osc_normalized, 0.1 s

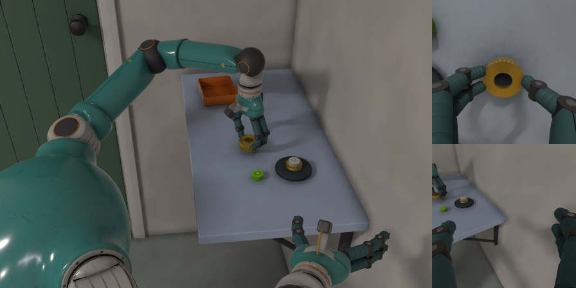R 497 -327 191, 75 61 -25, 65 -75 13, 126, tips 0 -75 146, 12 74 147, -12 74 147. L 567 176 37, 3 1 -100, -28 96 1, 45, tips 0 31 145, 12 -31 146, -12 -31 147. Base. Camera 87 -786 809, 30 75 -59, 93 -37 0

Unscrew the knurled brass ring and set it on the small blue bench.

[0.000, 0.000, 0.000, 0.000, 0.000, 0.000, -1.00, 0.000, 0.000, 0.000, 0.000, 0.000, 0.000, 0.000, 0.000, 0.000, -0.003, 0.004, -0.038, 0.000, 0.000, 0.000, 0.52, 0.000, 0.024, 0.011, 0.000, -0.014, 0.007, 0.000, -0.024, 0.009, 0.000, 0.000, 0.000]
